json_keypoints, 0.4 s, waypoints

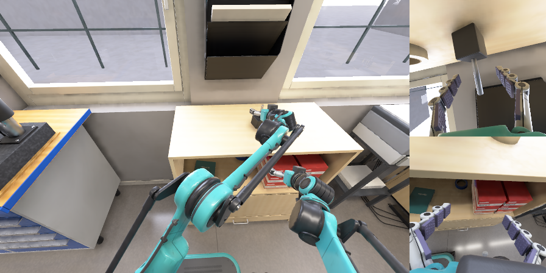R 441 -385 367, 71 -19 -68, -26 -97 0, 116. L 727 -332 505, 91 -3 -42, 4 100 0, 85. Camera 56 -7 967, 73 -3 -69, -5 -100 0
{"right": {"points": [355.7, -363.1, 449.1, 458.2, -319.7, 367.6, 423.3, -451.2, 367.3]}, "left": {"points": [618.1, -328.2, 555.0, 729.0, -279.6, 505.1, 725.2, -384.5, 504.9]}}

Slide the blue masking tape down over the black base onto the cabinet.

{"right": {"points": [355.8, -363.0, 449.1, 458.3, -319.8, 367.6, 423.4, -451.2, 367.4]}, "left": {"points": [575.5, -323.2, 559.9, 685.8, -275.3, 508.0, 682.1, -380.3, 509.6]}}
